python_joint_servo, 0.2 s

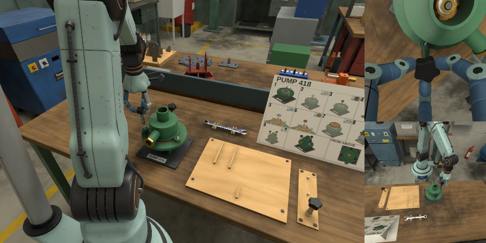R joints -28 4 116 -5 53 -161, 342 182 195, 1 0 -100, -98 -20 -1, 28, tips 0 -22 145, 20 11 146, -19 11 145. Torso joints 273. Base. Camera -199 -261 653, 71 35 -61, 43 -90 -2
arm.servo_j([-0.493, 0.076, 2.020, -0.086, 0.918, -2.804])
arm.gripper.move(0.028)
arm.move_thumb(0.000, -0.022, 0.145)
arm.move_index(0.020, 0.011, 0.146)
arm.move_middle(-0.019, 0.011, 0.145)
torso.move(0.273)
base.move(0.000, 0.000, 0.000)

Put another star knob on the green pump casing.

arm.servo_j([-0.491, 0.091, 2.016, -0.087, 0.917, -2.805])
arm.gripper.move(0.014)
arm.move_thumb(0.000, -0.011, 0.141)
arm.move_index(0.004, 0.001, 0.137)
arm.move_middle(-0.004, 0.005, 0.138)
